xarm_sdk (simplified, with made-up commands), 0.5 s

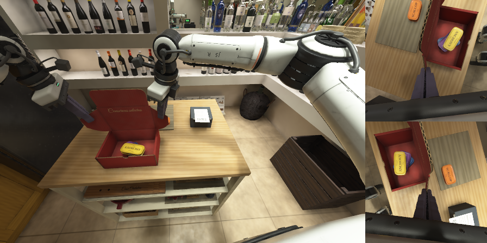R 547 -29 192, 22 15 -96, 82 -57 9, 2. L 600 252 188, 15 -22 -96, -97 -23 -9, 2. Base. Head -14 42. Camera 151 -20 503, 72 -18 -67, -24 -97 0
right.set_servo_cartesian([546.8, -29.1, 191.9, 174.4, -14.5, 56.4])
right.set_gripper_position(13)
left.set_servo_cartesian([599.7, 252.5, 187.7, -174.5, -14.6, -77.8])
left.set_gripper_position(13)
base.move(0.0, 0.0, 0.0)
head.move(-13.9, 42.0)

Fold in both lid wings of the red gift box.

right.set_servo_cartesian([535.6, -17.3, 190.3, 175.6, -16.3, 35.1])
right.set_gripper_position(2)
left.set_servo_cartesian([584.8, 246.3, 187.0, -175.9, -16.4, -56.7])
left.set_gripper_position(0)
